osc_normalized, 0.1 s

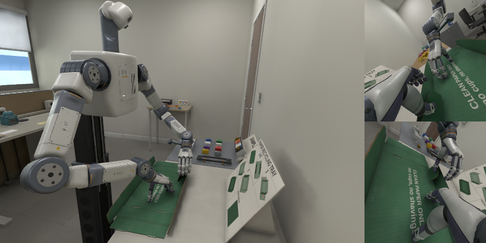R 300 -74 15, 2 1 -100, 54 84 2, 96, tips 15 -9 124, 21 101 126, 4 107 125, -13 102 122, -28 102 104. L 377 61 68, 6 -45 -89, -11 89 -45, 60, tips 16 -8 124, 21 -84 125, 4 -84 125, -13 -84 122, -27 -87 109. Base. Camera 558 -808 588, -20 94 -26, 98 21 3

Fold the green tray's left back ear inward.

[0.000, 0.000, 0.000, 0.000, 0.000, 0.000, -0.70, 0.001, 0.009, 0.000, 0.000, 0.000, 0.000, 0.000, 0.000, 0.000, 0.000, 0.000, 0.000, 0.000, 0.000, 0.000, -0.007, 0.004, 0.033, -0.005, -0.003, 0.013, -0.22, -0.003, -0.007, 0.006, 0.000, 0.000, 0.000, 0.000, 0.000, 0.000, 0.000, 0.000, 0.000, 0.000, 0.000, 0.000, 0.000, 0.000, 0.000]
